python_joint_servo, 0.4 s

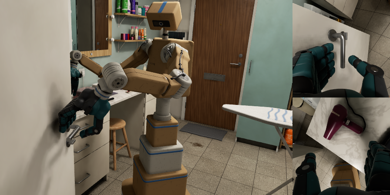R joints 41 21 86 31 -106 120, 651 -247 177, 28 15 -95, -23 -95 -23, 156, tips 0 -96 181, 43 93 184, 14 93 184, -14 93 184, -43 93 184. L joints 29 69 60 -89 83 139, 590 602 256, 48 -36 -80, -77 27 -58, 43, tips 0 36 180, 43 -33 184, 14 -33 184, -14 -33 184, -43 -33 184. Torso joints 554. Camera 597 1484 621, -29 -92 -27, -96 29 5
right.servo_j([0.708, 0.372, 1.508, 0.532, -1.850, 2.096])
right.gripper.move(0.156)
right.move_thumb(0.000, -0.096, 0.181)
right.move_index(0.043, 0.093, 0.184)
right.move_middle(0.014, 0.093, 0.184)
right.move_ring(-0.014, 0.093, 0.184)
right.move_little(-0.043, 0.093, 0.184)
left.servo_j([0.503, 1.200, 1.043, -1.556, 1.448, 2.430])
left.gripper.move(0.043)
left.move_thumb(0.000, 0.036, 0.180)
left.move_index(0.043, -0.033, 0.184)
left.move_middle(0.014, -0.033, 0.184)
left.move_ring(-0.014, -0.033, 0.184)
left.move_little(-0.043, -0.033, 0.184)
torso.move(0.554)

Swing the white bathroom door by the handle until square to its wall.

right.servo_j([0.710, 0.371, 1.506, 0.532, -1.850, 2.094])
left.servo_j([0.495, 1.160, 1.037, -1.587, 1.413, 2.410])
left.gripper.move(0.029)
left.move_thumb(0.000, 0.029, 0.180)
left.move_index(0.043, -0.024, 0.184)
left.move_middle(0.014, -0.024, 0.184)
left.move_ring(-0.014, -0.024, 0.184)
left.move_little(-0.043, -0.024, 0.184)
